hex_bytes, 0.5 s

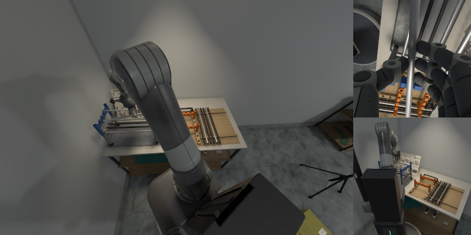R -279 593 528, 1 100 1, -27 0 96, 7, tips 0 -17 175, 30 14 178, 0 14 178, -30 13 178. Base. Head -35 50. Camera 919, 0 77 64, 100 0 0

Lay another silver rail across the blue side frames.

B6A83984D80A810AA1FFF800800800800800800800800800800800800800800800800800
